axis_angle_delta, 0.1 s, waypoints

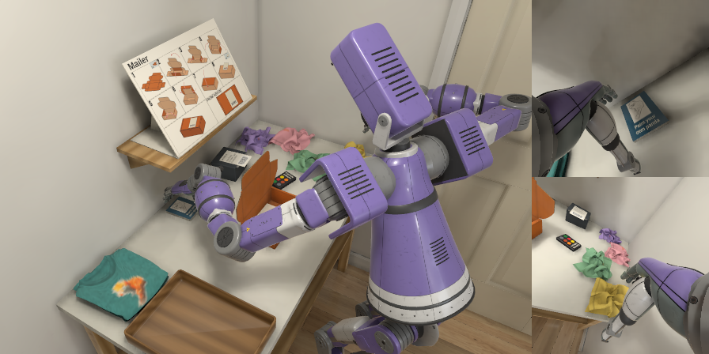R 424 -338 999, 0 -1 -100, 97 26 0, 96, tips 15 -13 123, 21 106 124, 4 106 125, -13 107 122. L 597 398 852, 6 4 -100, -83 -55 -7, 96, tips 15 22 118, 21 -116 118, 4 -117 119, -12 -117 116. Base. Camera -473 712 1875, 66 -40 -64, -51 -86 1

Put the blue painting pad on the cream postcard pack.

right position: 0.0 0.0 0.0; rotation: -0.27 0.30 0.92 0.4; thumb: 0.0 0.1 0.0; index: 0.0 -0.1 0.0; middle: 0.0 0.1 0.0
left position: 3.7 -1.6 -2.3; rotation: -0.56 0.81 0.17 3.0; thumb: 0.0 0.1 -0.1; ring: 0.0 0.0 0.0
base: 0.0 0.0 0.0
